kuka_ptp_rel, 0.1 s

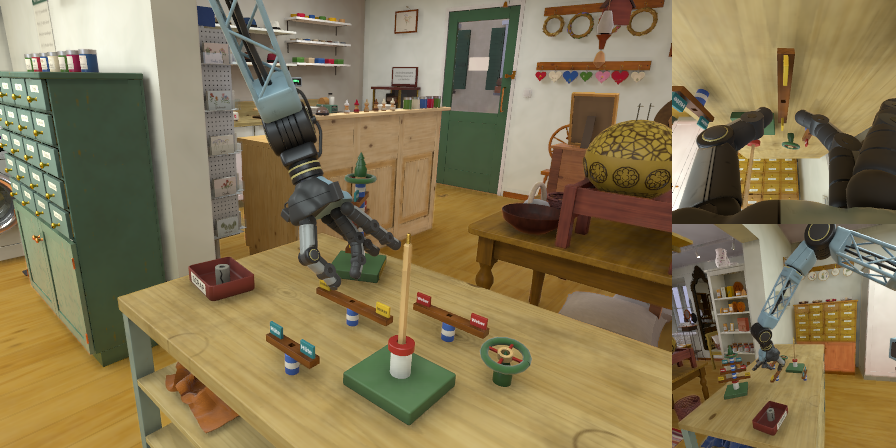R joints 41 50 19 101 -66 48 48, 613 -441 97, -17 -46 -87, 92 -40 3, 30, tips 0 -27 176, 30 123 159, 0 26 178, -30 122 159. Torso joints 633. Camera -91 -700 431, 89 34 -31, 37 -93 1

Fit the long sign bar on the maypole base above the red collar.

PTP_REL {A1 -0.25, A2 0.61, A3 -0.42, A4 -0.09, A5 -0.42, A6 -0.45, A7 0.55}
GRIP(30.0)
